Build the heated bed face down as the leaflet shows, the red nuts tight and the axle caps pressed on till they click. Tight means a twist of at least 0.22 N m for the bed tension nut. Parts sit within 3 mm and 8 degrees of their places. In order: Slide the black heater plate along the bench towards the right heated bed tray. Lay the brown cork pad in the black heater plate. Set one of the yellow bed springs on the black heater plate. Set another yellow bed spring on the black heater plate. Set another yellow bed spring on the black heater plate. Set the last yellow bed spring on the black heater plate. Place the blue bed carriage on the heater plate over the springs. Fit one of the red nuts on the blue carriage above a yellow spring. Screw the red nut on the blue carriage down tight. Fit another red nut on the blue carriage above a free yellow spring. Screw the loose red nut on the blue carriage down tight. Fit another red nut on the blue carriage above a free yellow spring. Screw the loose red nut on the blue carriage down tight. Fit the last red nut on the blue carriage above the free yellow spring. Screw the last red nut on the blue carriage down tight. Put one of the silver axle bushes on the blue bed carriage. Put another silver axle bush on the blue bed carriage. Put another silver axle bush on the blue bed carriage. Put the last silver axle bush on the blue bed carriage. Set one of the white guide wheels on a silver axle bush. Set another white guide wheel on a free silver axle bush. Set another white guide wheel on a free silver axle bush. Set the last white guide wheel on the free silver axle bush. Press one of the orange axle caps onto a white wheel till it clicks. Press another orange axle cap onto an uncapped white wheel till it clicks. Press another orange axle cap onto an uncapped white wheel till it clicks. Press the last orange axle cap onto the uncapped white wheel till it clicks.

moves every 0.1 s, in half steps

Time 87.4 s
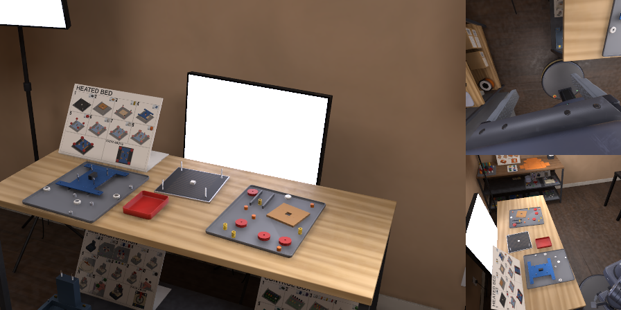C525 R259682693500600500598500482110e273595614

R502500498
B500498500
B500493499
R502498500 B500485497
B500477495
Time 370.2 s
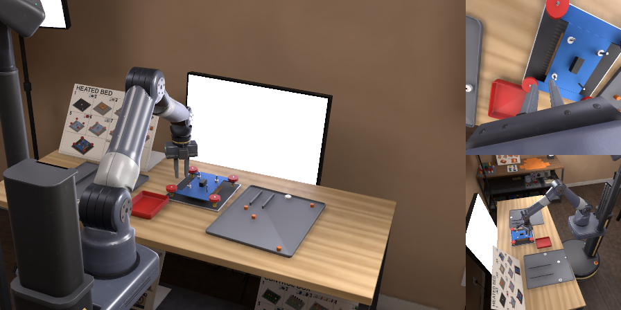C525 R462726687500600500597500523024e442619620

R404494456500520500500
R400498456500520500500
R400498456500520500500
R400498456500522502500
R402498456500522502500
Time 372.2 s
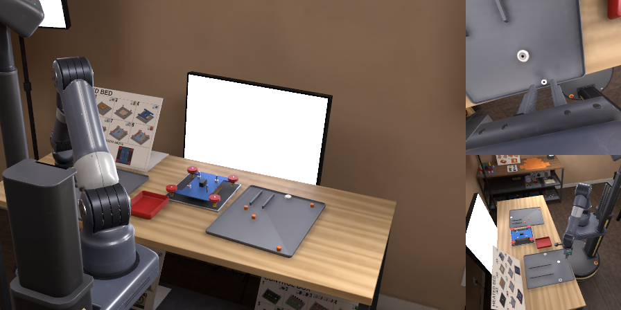C525 R374736651501600500592500462029e398611605

hold
hold
hold
hold
hold
R502500500
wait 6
R502518500
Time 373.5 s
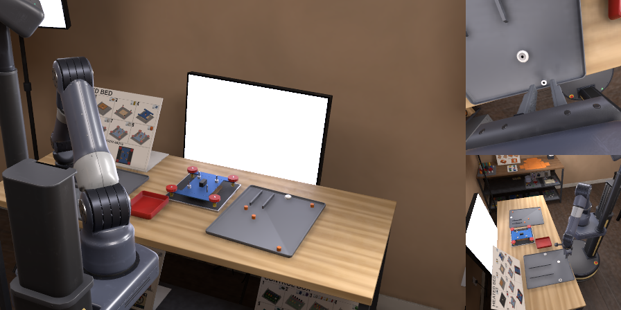C525 R374737651500600501592500462029e398611606

R502536500
R502536500
R502526500
R502514498
R500506498
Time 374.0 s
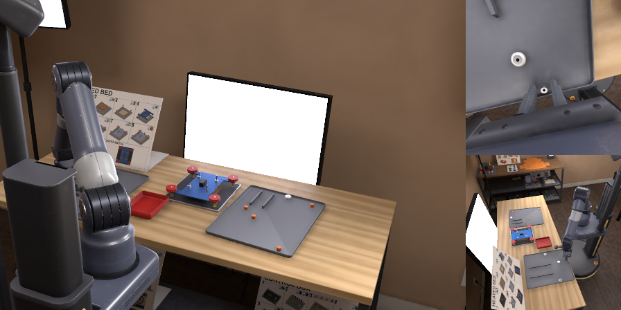C525 R374745651500600500592500462029e395615610

hold
hold
R502498500500502500471
hold
hold
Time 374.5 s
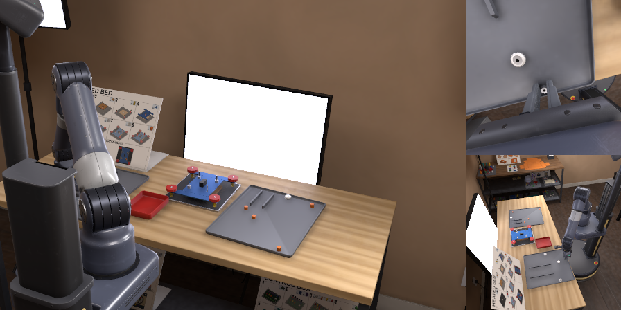C525 R374745651501600500592500461012e395615610

hold
hold
hold
R500496498
R500476498
R502452498
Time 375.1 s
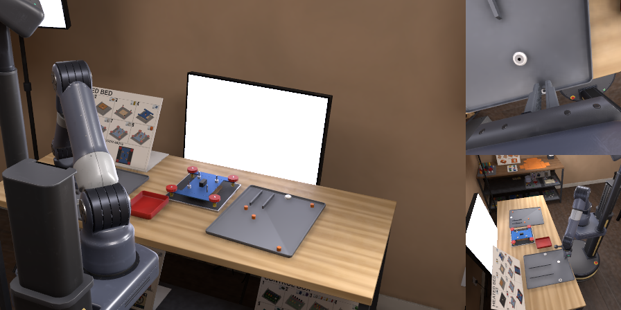C525 R374741651500600501592500461012e396614609

R512426501
R526410506
R555428513
R585456523
R602482530498502500500
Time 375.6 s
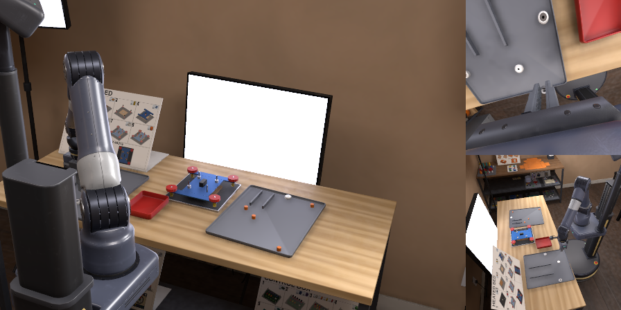C525 R388725655500600500592500461012e407605600

R608494530
R608500530500502500500
R607500528
R608500530500502498500
R608500530
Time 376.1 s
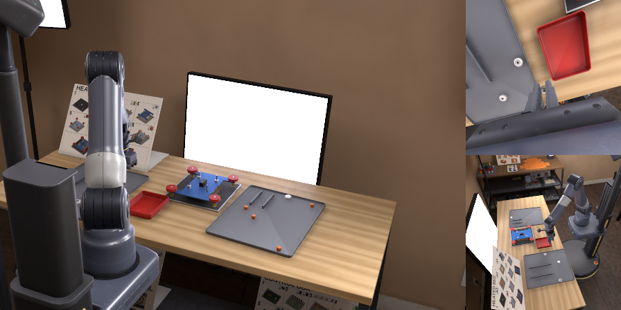C525 R414724663500600499591500459012e420605604

R606500530502502498500
R607500528
R608500530500502500500
R606500530500502500500
R607500528
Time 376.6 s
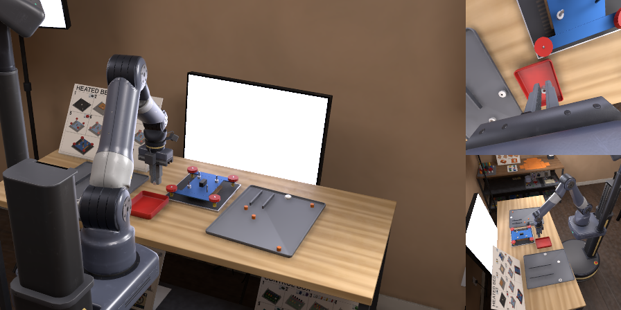C525 R446725672499600500590501457012e433609610

R607498528500502498500
R606498530
R604500530
R605500528502502498500
R603500528
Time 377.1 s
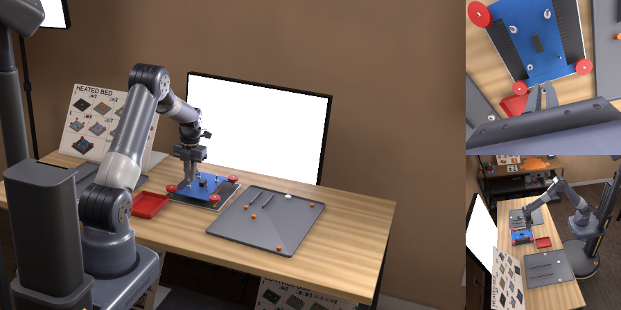C525 R475725680500600500590500456012e447617615

R591502525500502500500
R571506518500502500500
R540512508
R516516503
R502510500
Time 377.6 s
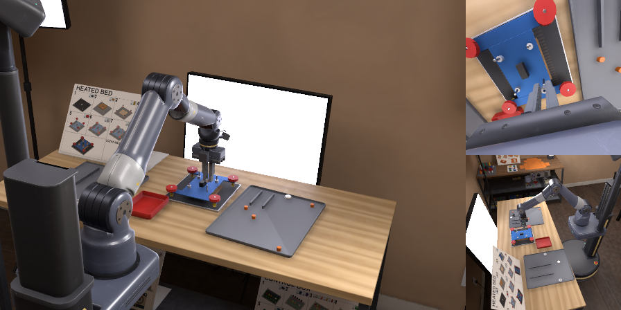C525 R488728684500600500589500455012e455624620

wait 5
R498500498
hold
R498498498
hold
hold
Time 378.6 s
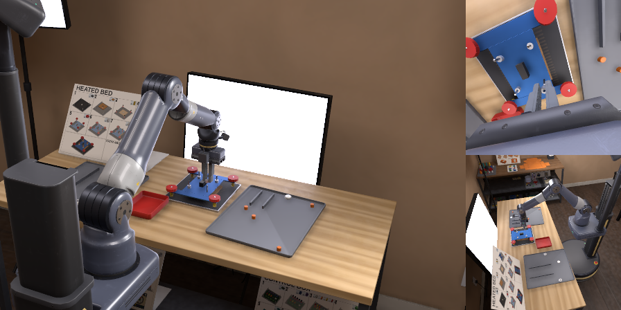C525 R488728684500600500589500455012e455624620

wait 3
R500500498
R500506498
R500510500
R500510500
R500510498
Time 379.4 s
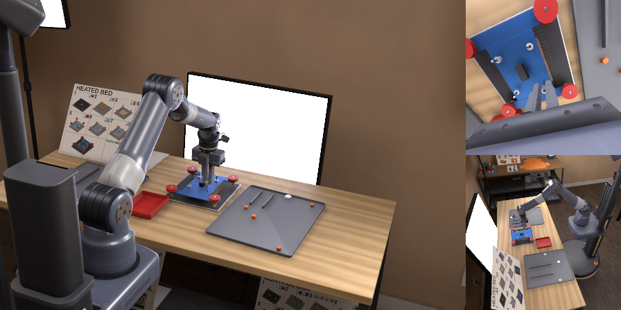C525 R488730684500600500589500455012e456625621

R500510498
R500508498
R500510498
R500510498
R500510498
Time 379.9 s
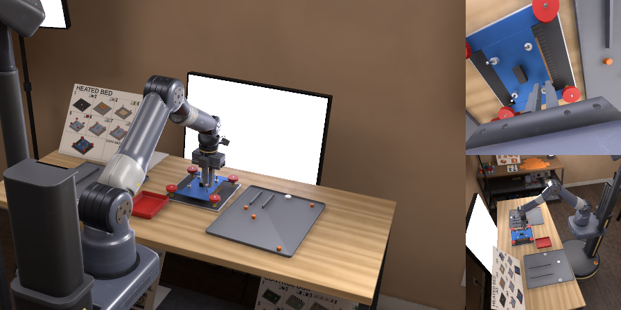C525 R488733684500600500589500455011e456627622

R500510498
R500510498
R500510498
R500508498
R498508498
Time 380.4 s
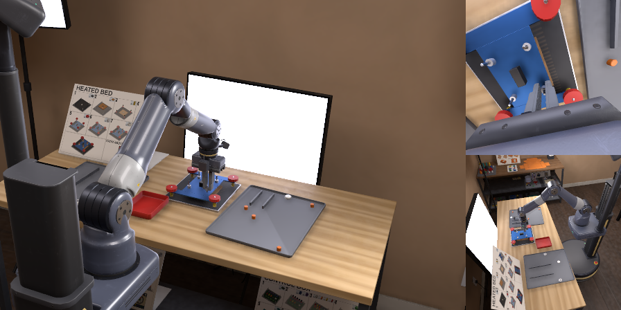C525 R488736684500600500589500455011e457628623

R498510498
R500510498
hold
R500500498
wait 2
R500500498500500500514
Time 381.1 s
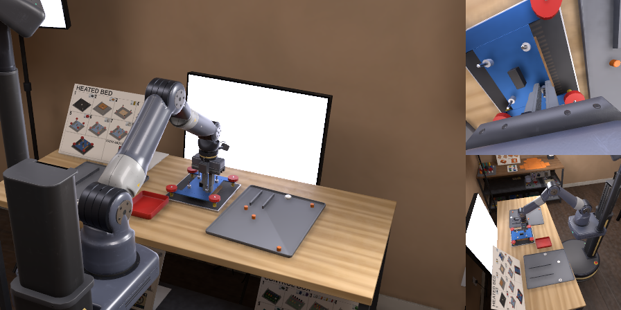C525 R488738684500600500589500455011e457629623

R500500498500500500512
hold
hold
R500486498
R500464498
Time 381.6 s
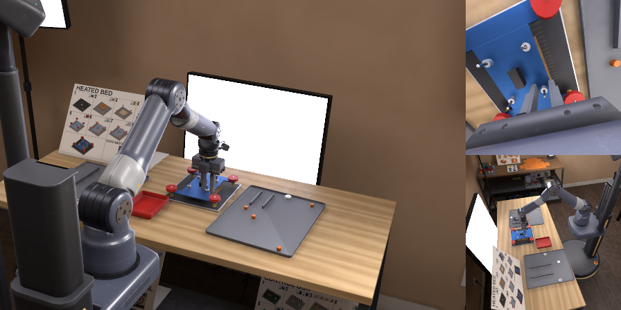C525 R488738684500600500589500455023e457629623

R520444499504500498517
R552436501508500496500
R582450503510500495500
R604474504514500493500
R612494505516500493500
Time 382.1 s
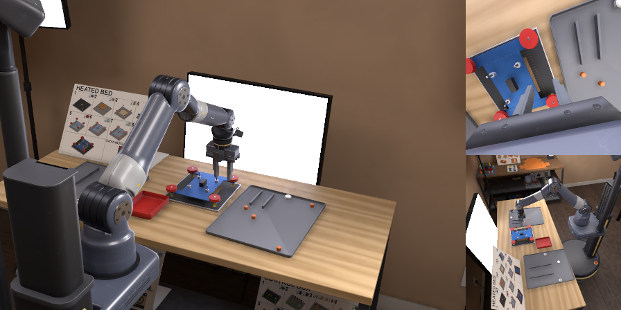C525 R505725684504600508589500455040e462626618

R612498505517500491500
R614498505517500491500
R614496505517500491500
R614498505517500491500
R614498505517500491500
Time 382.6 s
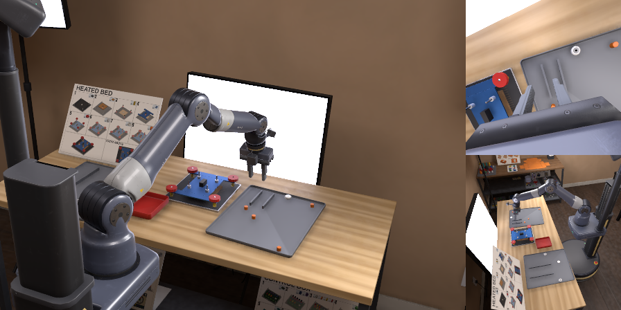C525 R536725686511597522590500455040e476635615

R610500504517500491500
R608504504517500491500
R588522505514500493500
R558546503
R526550502504500498500
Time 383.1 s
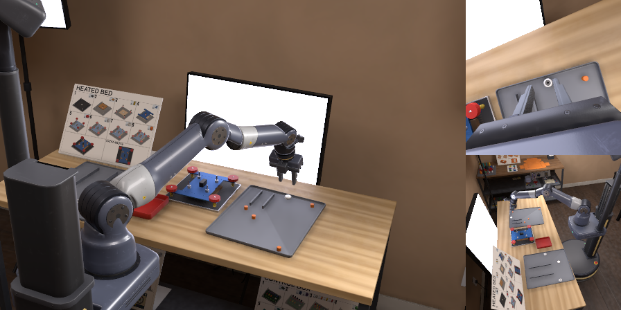C525 R561730687517593534590500456040e489653614

R508538500
R500520498
hold
hold
hold
